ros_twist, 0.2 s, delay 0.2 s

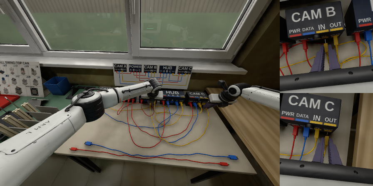R 646 -437 49, 39 0 -92, 0 -100 0, 12. L 645 -29 48, 39 0 -92, 0 -100 0, 12. Base. Camera 155 7 566, 76 7 -65, 9 -100 0

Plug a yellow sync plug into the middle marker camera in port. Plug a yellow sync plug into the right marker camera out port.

right_twist: {linear: {x: 0.006, y: 0.001, z: 0.000}, angular: {x: 0.00, y: 0.00, z: 0.00}}
right_gripper: {position: 0.000}
left_twist: {linear: {x: 0.011, y: 0.000, z: 0.000}, angular: {x: 0.00, y: 0.00, z: 0.00}}
left_gripper: {position: 0.000}
cmd_vel: {linear: {x: 0.000, y: 0.000}, angular: {z: 0.00}}
